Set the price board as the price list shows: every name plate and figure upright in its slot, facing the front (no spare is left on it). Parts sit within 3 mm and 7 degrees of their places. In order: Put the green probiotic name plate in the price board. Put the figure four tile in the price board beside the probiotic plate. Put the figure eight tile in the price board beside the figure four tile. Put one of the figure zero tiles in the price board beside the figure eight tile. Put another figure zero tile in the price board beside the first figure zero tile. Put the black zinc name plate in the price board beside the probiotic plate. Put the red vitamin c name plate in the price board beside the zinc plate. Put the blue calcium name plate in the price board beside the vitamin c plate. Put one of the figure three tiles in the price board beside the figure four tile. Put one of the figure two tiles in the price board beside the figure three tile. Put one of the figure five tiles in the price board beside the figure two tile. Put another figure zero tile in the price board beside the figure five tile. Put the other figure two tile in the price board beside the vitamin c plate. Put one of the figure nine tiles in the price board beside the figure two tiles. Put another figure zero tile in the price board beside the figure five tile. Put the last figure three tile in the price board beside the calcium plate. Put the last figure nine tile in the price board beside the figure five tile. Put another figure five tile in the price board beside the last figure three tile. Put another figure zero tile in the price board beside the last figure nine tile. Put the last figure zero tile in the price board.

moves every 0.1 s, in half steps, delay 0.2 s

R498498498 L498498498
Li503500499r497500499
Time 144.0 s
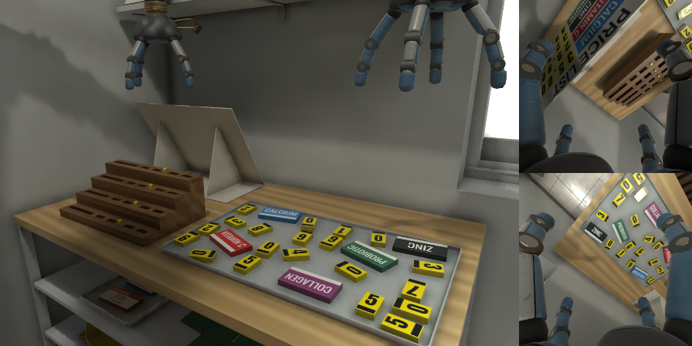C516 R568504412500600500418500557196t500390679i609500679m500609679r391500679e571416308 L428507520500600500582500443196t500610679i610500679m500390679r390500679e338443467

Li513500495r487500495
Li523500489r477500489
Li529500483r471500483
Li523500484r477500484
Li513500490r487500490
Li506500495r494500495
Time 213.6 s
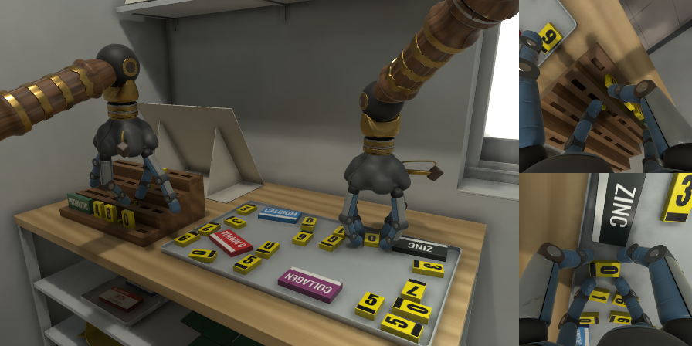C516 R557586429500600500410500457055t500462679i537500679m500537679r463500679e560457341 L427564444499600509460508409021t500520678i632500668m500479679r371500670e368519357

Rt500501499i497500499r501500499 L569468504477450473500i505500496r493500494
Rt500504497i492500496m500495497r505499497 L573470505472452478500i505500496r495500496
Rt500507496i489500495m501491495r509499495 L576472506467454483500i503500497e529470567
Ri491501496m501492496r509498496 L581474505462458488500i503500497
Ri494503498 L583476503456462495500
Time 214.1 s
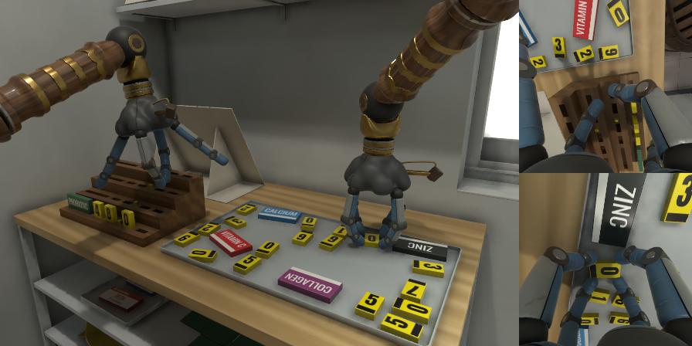C516 R557586429500600500410500457044t500468679i533500679m500532679r467501679e559458341 L445555445519598496503495400020t500520678i643500660m500480679r357500660e373516367

R497494497 L585480504453468500500
R497488497t500504499i495504498r508496497 L583484503454474505500
R493472496500502500500 L574486499458482507500
R486456499502506500500e513474499 L562490497463488511500
R478448499505514505500e518472492 L554494497467492509500
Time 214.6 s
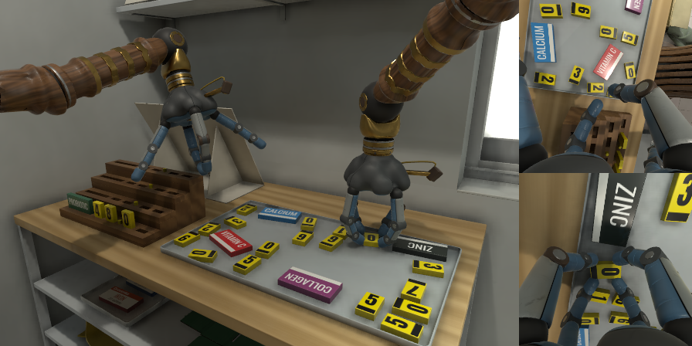C516 R557585429500600500410500457041t500470678i530498678m498530678r468502678e561456340 L471550446526589462537454419020t500520678i646500658m500480679r356500659e391498391

R461450500512538513500t500505498i494505498m503494498r508495497 L546496495474496507500
R447456499517560518500 L539498492480498506500
R441462498517566524500 L527500489
R439468499517566528500e513528441 L516500491
R436472501514568530500i495506498m504493498r507494498e504538444
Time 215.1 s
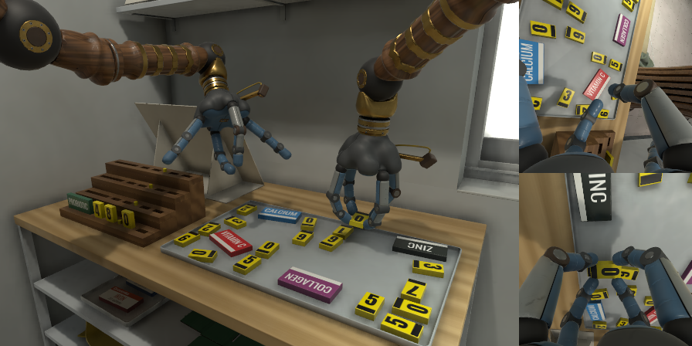C516 R549573429494599509402496483041t500470678i530499678m498531678r468501678e567452332 L484549444521578441545439435020t500520678i646500658m500480679r356500659e405481402

R434476500511566533500e498546444
R434480502511564537500e490556441
R436482501508562539500e484562441
R434484500507562542500e476568442
R434484502505560544500
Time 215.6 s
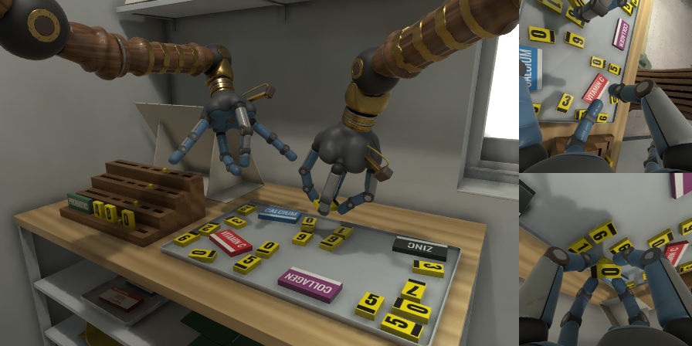C516 R529566430477592532419463546041t500470678i530499678m498531679r468501678e568465311 L486549443522578441545439435020t500520678i646500658m500480679r356500659e407479402

R433486500503558546500
R432486502502556549500m505493497r508494497
R432488502499552551500
R432488504499550553500
R431490506496548556500e429574460
